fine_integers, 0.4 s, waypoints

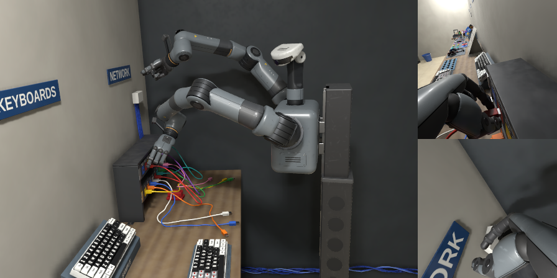R 704 -30 558, 84 35 -42, 26 -93 -27, 9, tips 26 28 124, 25 64 125, 6 44 75, -13 40 67. L 614 168 205, 43 19 -88, 31 -95 -5, 6, tips 24 -32 124, 25 -65 125, 6 -43 75, -13 -40 67. Base. Camera -73 1486 674, 30 -92 -25, -95 -30 -5
70382,-3046,55826,-23710,-1195,-14324,935,2552,2833,12386,2508,6442,12501,560,4394,7488,-1311,4033,6690,61369,16800,20507,-28958,-4380,-7132,585,2446,-3175,12443,2511,-6473,12508,560,-4346,7458,-1311,-4034,6678,0,0,0

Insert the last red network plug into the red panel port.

70408,-3029,55853,-23710,-1194,-14322,993,2471,2793,12386,2510,6436,12503,560,4421,7515,-1296,4063,6696,61091,16802,20359,-29038,-4402,-7263,554,2566,-3014,12416,2503,-5995,12319,560,-4341,7455,-1301,-4037,6673,-10,0,11
